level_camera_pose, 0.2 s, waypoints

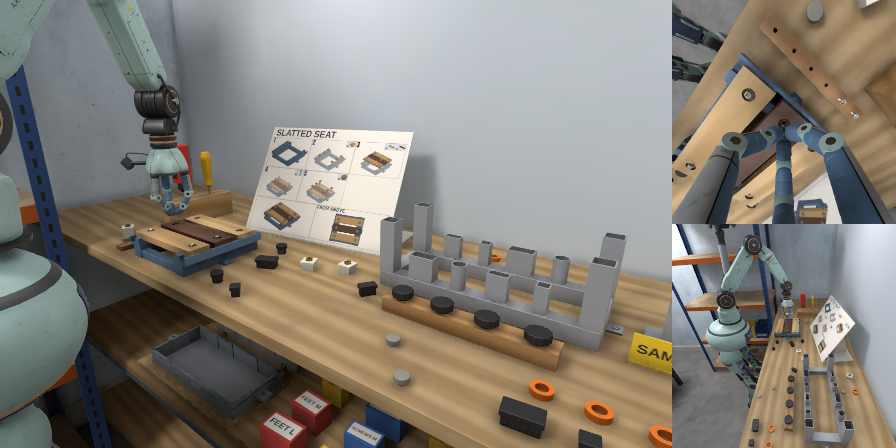R -401 262 958, 0 100 0, 44 0 90, 4, tips 0 -10 146, 9 5 146, -9 5 146. Base. Camera 354, 0 30 95, 100 2 0
R400566489500600500544500590004t500500500i500500500m500500500 B500500500

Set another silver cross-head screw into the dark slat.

R399567490500600500544500590000t500508496i489495494m510495494
